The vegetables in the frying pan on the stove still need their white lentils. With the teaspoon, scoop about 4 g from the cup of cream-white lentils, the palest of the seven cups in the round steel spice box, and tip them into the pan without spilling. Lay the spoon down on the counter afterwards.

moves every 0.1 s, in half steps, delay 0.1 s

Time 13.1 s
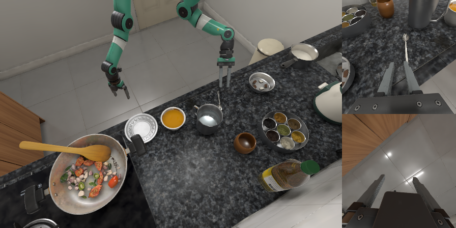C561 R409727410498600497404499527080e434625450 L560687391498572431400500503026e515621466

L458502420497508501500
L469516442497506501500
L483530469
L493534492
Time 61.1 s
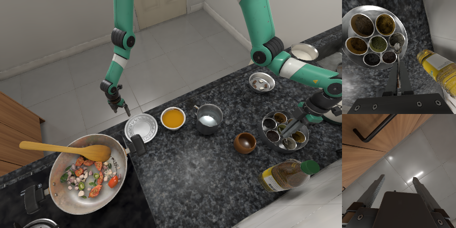C561 R414727379498600497404499529080e440625418 L605669314479595476508477403006e581614375

L514508483503448520500
L517510489501452523500
L518514492498458524500
L513518493498470517500
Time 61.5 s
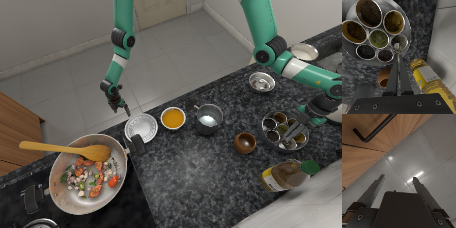C561 R414727379498600497404499529080e440625418 L607670312476593471541483410006e583613375

L508524498
L509520505500502500500
L514512512500514496500
L522504514501522494500
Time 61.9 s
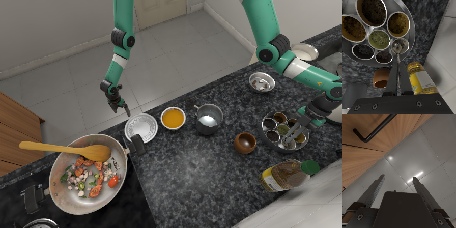C561 R413727379498600497404499529080e440625418 L609674312473591468549484414006e585612375

L521502516500526491500
L513502514497534489500
L504504514493544487500
L499506513492554486500
